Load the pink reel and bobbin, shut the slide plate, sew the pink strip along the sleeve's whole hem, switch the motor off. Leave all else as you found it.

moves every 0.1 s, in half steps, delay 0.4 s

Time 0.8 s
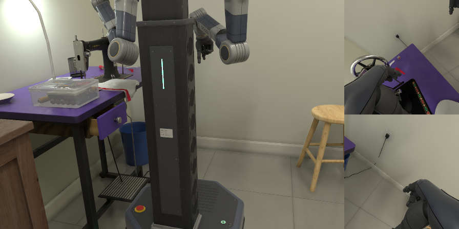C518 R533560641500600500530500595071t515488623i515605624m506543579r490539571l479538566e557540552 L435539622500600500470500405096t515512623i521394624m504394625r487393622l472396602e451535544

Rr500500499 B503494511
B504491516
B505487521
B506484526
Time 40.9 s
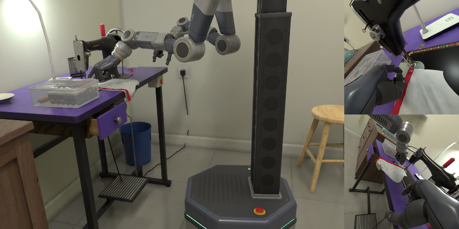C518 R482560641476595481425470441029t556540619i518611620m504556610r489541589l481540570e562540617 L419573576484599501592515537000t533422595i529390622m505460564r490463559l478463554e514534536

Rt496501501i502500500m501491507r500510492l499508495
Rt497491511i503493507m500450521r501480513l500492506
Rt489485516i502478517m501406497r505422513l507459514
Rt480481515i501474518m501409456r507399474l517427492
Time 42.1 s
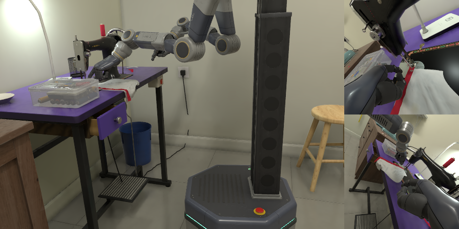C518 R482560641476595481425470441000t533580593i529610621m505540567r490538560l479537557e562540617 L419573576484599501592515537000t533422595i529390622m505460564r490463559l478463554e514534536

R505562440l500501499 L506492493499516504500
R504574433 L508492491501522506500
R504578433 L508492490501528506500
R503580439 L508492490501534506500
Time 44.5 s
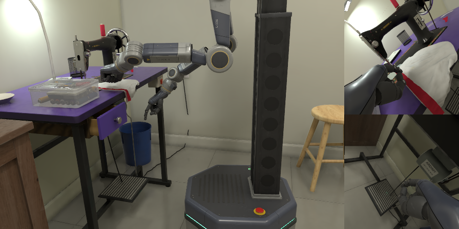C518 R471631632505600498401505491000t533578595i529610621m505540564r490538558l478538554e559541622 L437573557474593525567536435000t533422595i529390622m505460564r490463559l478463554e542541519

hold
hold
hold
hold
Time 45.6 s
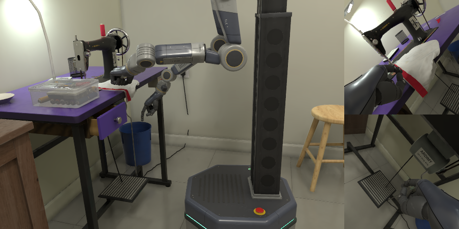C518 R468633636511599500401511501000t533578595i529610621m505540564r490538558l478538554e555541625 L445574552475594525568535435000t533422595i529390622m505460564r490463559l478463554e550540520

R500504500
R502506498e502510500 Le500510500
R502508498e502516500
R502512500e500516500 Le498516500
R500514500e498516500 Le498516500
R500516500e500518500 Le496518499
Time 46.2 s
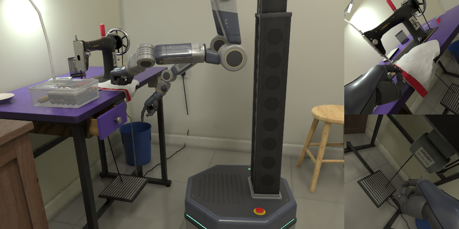C518 R468633636511599500401511501000t533578595i529610621m505540564r490538558l478538554e554542625 L445574552475593525568535435000t533422595i529390622m505460564r490463559l478463554e550541520

R502518500e500520502 Le496520499
R502522500e500522502 L502496500e496524499
R502524500e500526500 Le494526499
R500526500e500528500 Le494530501
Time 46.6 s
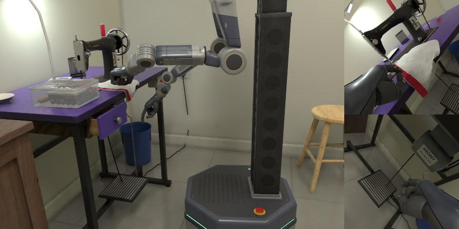C518 R468637636511599500401511501000t533578595i529610621m505540564r490538558l478538554e554545625 L445574552475594525568535435000t533422595i529390622m505460564r490463559l478463554e550545520

R500528498e500530500 Le492530500
R500530500e500532500 L500498498e490532498
R502532500e500534500 Le488534498
R502534500e500536500 Le488536498
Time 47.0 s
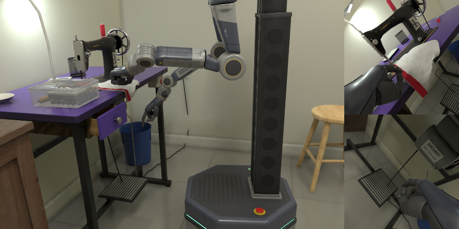C518 R468642636511599500401511502000t533578595i529610621m505540564r490538558l478538554e554551625 L445574552475593525568535435000t533422595i529390622m505460564r490463559l478463554e549551520

R502536500e500538500 Le486538499
R500536500e500538500 Le484540499
R500538500e500540500 Le482540498
R500540500e500540500 Le480542498
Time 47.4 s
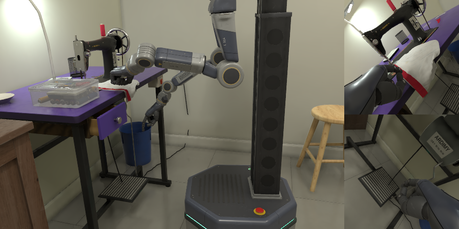C518 R468649636511599500401511501000t533578595i529610621m505540564r490538558l478538554e554559625 L445574552475593525568535435000t533422595i529390622m505460564r490463559l478463554e547558520

R502540500e500542500 Le478542497
R502540498e500542500 Le476542497
R502542498e498542502 Le476540497
R500544500e495540503 Le474540497
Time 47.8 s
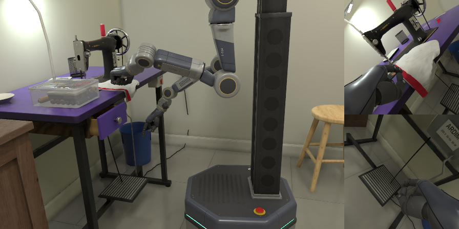C518 R468658636511599500401511501000t533578595i529610621m505540564r490538558l478538554e554567625 L445574552475593525568536435000t533422595i529390622m505460564r490463559l478463554e543567520

R500544500e495540503 Le472538496
R500544500e496540501 Le472538496
R500542500e496540501 Le470538496
R500542500e498540502 Le468536495
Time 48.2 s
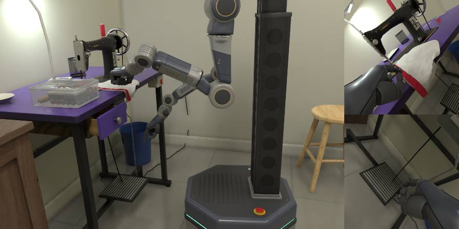C518 R468668636511599500401511501000t533578595i529610621m505540564r490538558l478538554e554577625 L445573552475593525568536435000t533422595i529390622m505460564r490463559l478463554e538577519

R502538500e500540500 Le468536497
R500538500e500540500 Le466534497
R500538500e500540502 Le464534496
R500538500e500540500 Le462532496
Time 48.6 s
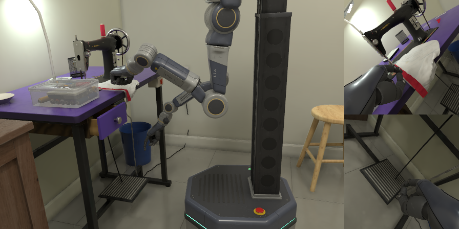C518 R468678636511599500401511501000t533578595i529610621m505540564r490538558l478538554e553586626 L445574552475594525568535435000t533422595i529390622m505460564r490463559l478463554e531585518

R502538500e500540500 Le462530496
R502540500e500540500 Le462530496
R500538500e500540500 Le460528496
R500538500e500540500 Le460526496
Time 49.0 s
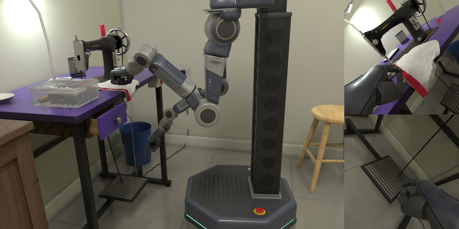C518 R468687636511599500401511502000t533578595i529610621m505540564r490538558l478538554e554595626 L445574552475593525568536435000t533422595i529390622m505460564r490463559l478463554e524592517

R502540500e500540500 Le460524496
R502540500e500540500 Le460524498
R500536500e500540500 Le460522498
R500534500e500540500 Le460520498
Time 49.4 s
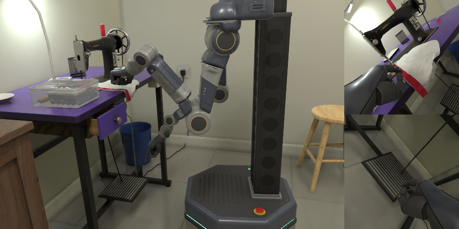C518 R468696636511599500401511501000t533578595i529610621m505540564r490538558l478538554e554603626 L445574552475593525568536435000t533422595i529390622m505460564r490463559l478463554e515599516

R500534498e502540500 Le460518498
R500534498e502540498 Le460518498
R502530500e503540497 Le462516498
R502528500e502534498 Le468512497
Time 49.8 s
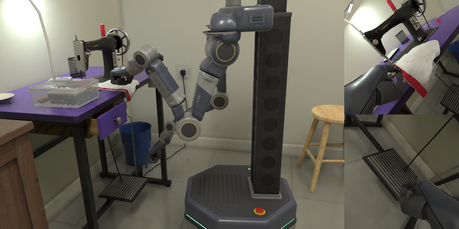C518 R468704636511599500401511501000t533578595i529610621m505540564r490538558l478538554e554612626 L445573552475593525568536435000t533422595i529390622m505460564r490463559l478463554e506604515

R500526500e500530500 Le474510499
R500524500e498526502 Le478508499
R500522500e500524502 Le480508500
R500520500e500520502 Le482508500
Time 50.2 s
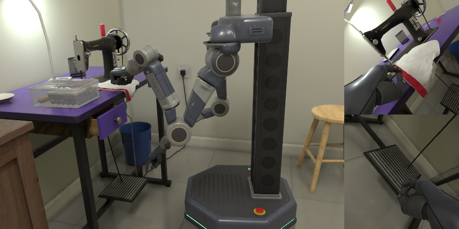C518 R468712636511599500401511501000t533578595i529610621m505540564r490538558l478538554e555621625 L445574552475593525568536435000t533422595i529390622m505460564r490463559l478463554e497607515

R500518500e498518500 Le486506499
R500514500e498516500 Le488504499
R500512500e500514502 L500502498
R502510500e500510502
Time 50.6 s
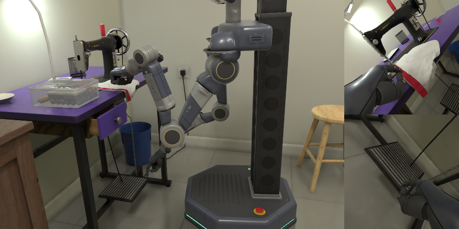C518 R468717636511599500401511501000t533578595i529610621m505540564r490538558l478538554e555626625 L445573552475593525568536435000t533422595i529390622m505460564r490463559l478463554e492608515

R502508500e498506500 L502500500
Re498504500
R500502500
hold
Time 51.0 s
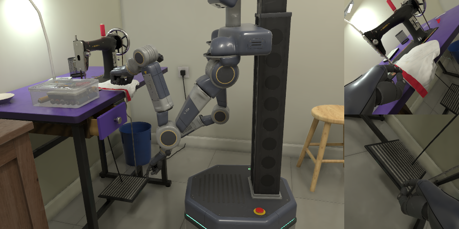C518 R468720636511599500401511502000t533578595i529610621m505540564r490538558l478538554e555629625 L445574552475593525568535435000t533422595i529390622m505460564r490463559l478463554e490609514

hold
hold
R498500502 L511504494500506502500e508506483
R493502503 L521510488500510502500e515512468
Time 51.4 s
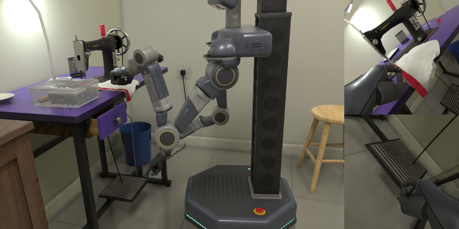C518 R468721636511599500401511501000t533578595i529610621m505540564r490538558l478538554e554630625 L445574552475593525568535435000t533422595i529390622m505460564r490463559l478463554e489609514

R487504503 L526518485500512502500e524518466
R483506505 L525522487500512500500e529520469
R480506506 L516522493e527518481
R482506506 L507516497
R487504505 L505510503500498500500
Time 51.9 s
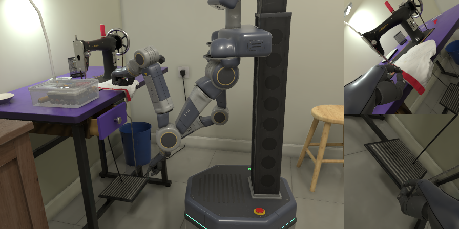C518 R467722636511599500401511501000t533578595i529610621m505540564r490538558l478538554e553630626 L448575551475593526564536432000t533422595i529390622m505460564r490463559l478463554e493611509

R493502505 L507504508500496500500
R498502502 L510502512500494500500i500501500
L509500514500492500500
L511500515500492500500i500502500
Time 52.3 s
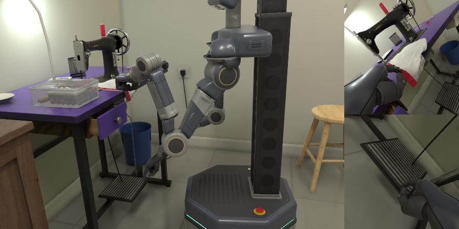C518 R463723637511599500401511501000t533578595i529610621m505540564r490538558l478538554e548629629 L451580549476593527561536430000t533422595i529390622m505460564r490463559l478463554e497614507

L512500513500494500500i500502500
L508500510500496500500
Li501502501
L502500502498498500500
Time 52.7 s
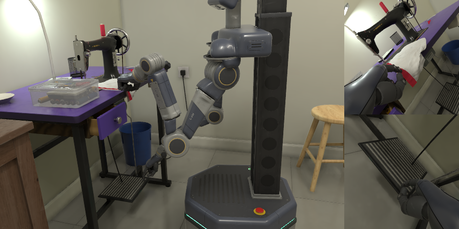C518 R462724638511599500401511501000t533578595i529610621m505540564r490538558l478538554e547629629 L452580552475593526565536433000t533422595i528389621m505460564r490463559l478463554e498615509

L502500500
hold
Li500503501
R500500500
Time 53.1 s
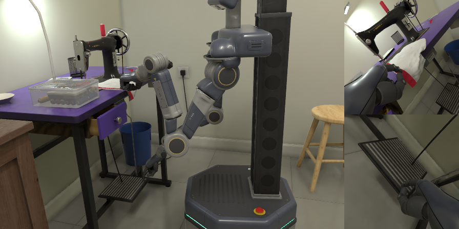C518 R462724638511599500401511501000t533578595i529610621m505540564r490538558l478538554e547629629 L453580554474593526567536435000t533422595i529390621m505460564r490463559l478463554e497615509

R500508500
R500518500
R500530500
R504544499 Li500503502
R504548499
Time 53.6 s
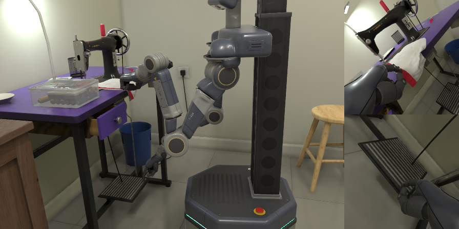C518 R462724638511599500401511502000t533578595i529610621m505540564r490538558l478538554e547629629 L453580554474593525567536435000t533422595i529390621m505460564r490463559l478463554e497615509

R506544501i500501500
R508534502i500502500 L497502503i499503501
L493502503
Ri500505499 L491502504i499503501
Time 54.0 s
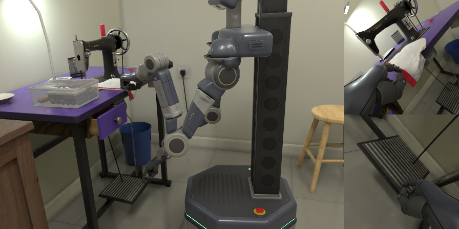C518 R461729638508600500400508501000t533578595i529607622m505540564r490538558l478538554e542628631 L454580554474593525567536435000t533422595i529390621m505460564r490463559l478463554e498615509

Ri500506498 L489502504
Ri501507498 L489502506
Ri501508498 L489502506i500503500
Ri501509497 L489502506
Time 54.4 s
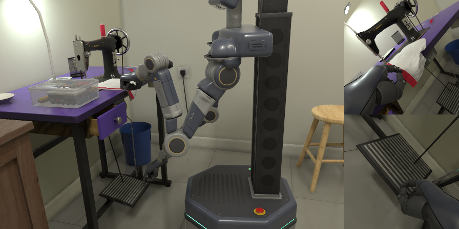C518 R461732638506600500400506501000t533578595i528605623m505540564r490538558l478538554e541628632 L453580554474593525567537435000t533422595i529390622m505460564r490463559l478463554e497615509

Ri501510497 L489502504
L489502504
R505522503i502509496 L489502504
Ri502506497 L489502506
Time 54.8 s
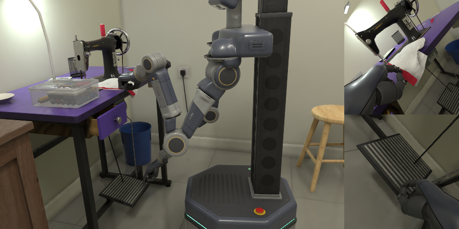C518 R461732637506600500400506501000t533578595i528606623m505540564r490538558l478538554e541628632 L451580555474593525567537435000t533422595i529391621m505460564r490463559l478463554e497614510

Ri501506497 L489502506
Ri501506498 L489502504
Ri500503499 L489502504i499502501
L489502506
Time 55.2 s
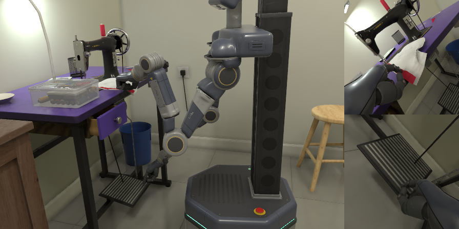C518 R461732637505600500400505501000t533578595i529611621m505540564r490538558l478538554e541628632 L449580555474593525567536435000t533422595i529391621m505460564r490463559l478463554e496614510

Ri499496501 L489502506i499501502
Ri499495502 L489502504
Ri499495502 L489502504i500502501
L489502506
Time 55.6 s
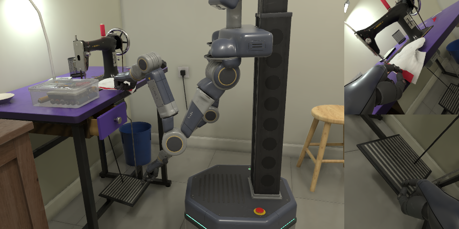C518 R461732637505600500400505501000t533578595i530619618m505540564r490538558l478538554e542628632 L447580556474593525567536435000t533422595i529391621m505460564r490463559l478463554e495614510

Ri499493504 L489502506
Ri498490505 L489502504i500503501
Ri498488506 L489502504
Ri498487506 L489502506
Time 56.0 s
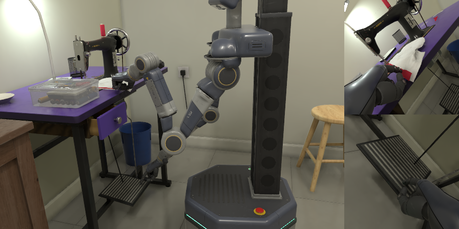C518 R460731637504600500400504501000t533578595i531621616m505540564r490538558l478538554e542628632 L445580557474593525567536435000t533422595i529389622m505460564r490463559l478463554e495613510

Ri497486506 L489502506
Ri497485507 L491502504
Ri497483507 L491502504
Ri496482508 L489502506i499503501
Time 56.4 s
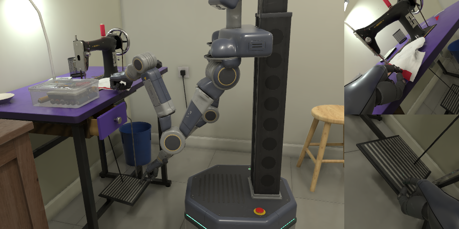C518 R460731637504600500400504501000t533578595i531621616m505540564r490538558l478538554e541628632 L442580557474593525567536435000t533422595i529390621m505460564r490463559l478463554e494613511

Ri496481508 L489502506
Ri496480508 L489502504
Ri495479508 L489502504i500503500
Ri495477508 L489502504
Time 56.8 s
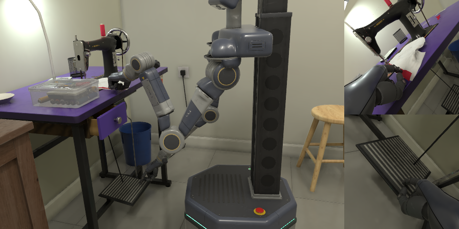C518 R460731637504600500400504501000t533578595i531620617m505540564r490538558l478538554e541628632 L440580558474593525567536435000t533422595i529390622m505460564r490463559l478463554e493612511

Ri495476508 L489502504
Ri495474508 L491502506
R520524504i494473507 L491502506i499501501
R520512504i494473507 L491500504
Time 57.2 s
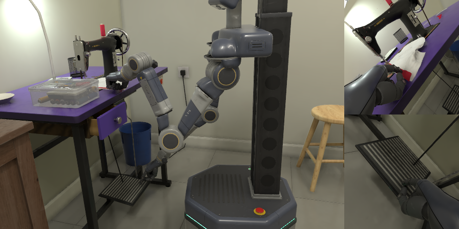C518 R459731637504600500400504501000t533578595i531618618m505540564r490538558l478538554e541628632 L438580559474593525567536435000t533422595i529391621m505460564r490463559l478463554e493611511

R522496503i494474507 L493496503
R522480503i495476505 L498488502
R518470504i497481503 L504480499500498500500i500501501
R507476504i500491501 L517478495500490502500i501499500
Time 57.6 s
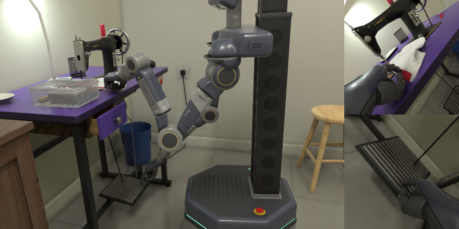C518 R459730637504600500400504501000t533578595i530613620m505540564r490538558l478538554e542629632 L436580560474593525567536435000t533422595i529391621m505460564r490463559l478463554e492611511

R504492501i501500500 L532480493500480502500
Ri503515498 L541484488500474500500i500499499
Ri504520496 L542488486500472500500
L531494490500480500500
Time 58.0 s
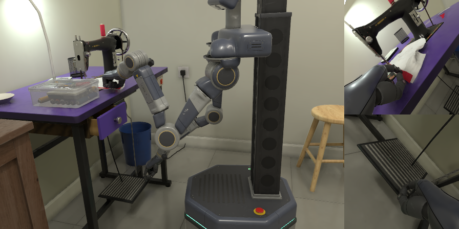C518 R461724638509600500400509501000t533578595i524589626m505540564r490538558l478538554e548630629 L436577560474593524568536436000t533422595i528392622m505460564r490463559l478463554e489609512

Ri502508497 L517496495500490500500
L509498498
L504500499500498500500
hold
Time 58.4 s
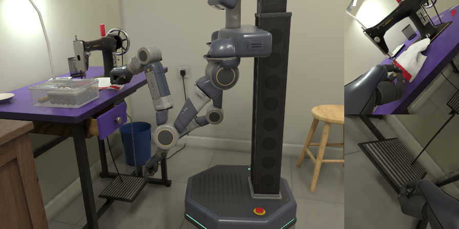C518 R462724638511599500401511501000t533578595i528605623m505540564r490538558l478538554e547629629 L444574557469593519579537450000t533422595i529391621m505460564r490463559l478463554e489609513

hold
hold
hold
L492500509
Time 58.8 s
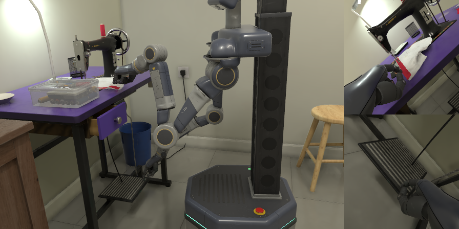C518 R462724638511599500401511501000t533578595i529610621m505540564r490538558l478538554e547629629 L445574556468593518580537453000t533422595i529391621m505460564r490463559l478463554e489609513

L484504517
L481510521
L482516519
L490520510500500500500
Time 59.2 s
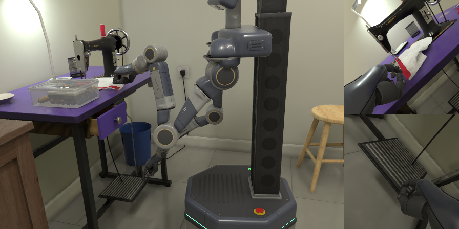C518 R462724638511599500401511501000t533578595i529610621m505540564r490538558l478538554e547629629 L445574557468593518580537453000t533422595i529391621m505460564r490463559l478463554e489608513

L499522504
L502516500
hold
L502494498
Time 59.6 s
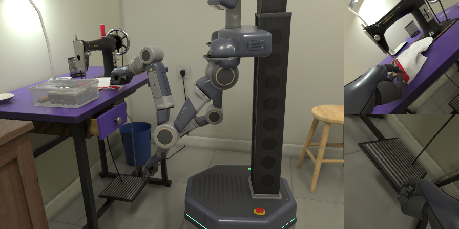C518 R462724638511599500401511501000t533578595i529610621m505540564r490538558l478538554e547629629 L441577561468593518580536453000t533422595i529391621m505460564r490463559l478463554e491610514

L507484497
L518482492500502500500
L530488486500504500500
L530502484500504500500
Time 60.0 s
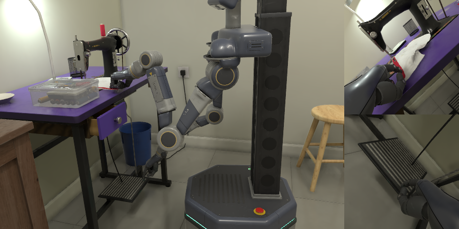C518 R462724638511599500401511501000t533578595i529610621m505540564r490538558l478538554e547629629 L441579561469593518580536453000t533422595i529391621m505460564r490463559l478463554e492612514

L523514487
L513516495
L506512499
L505506503500498500500
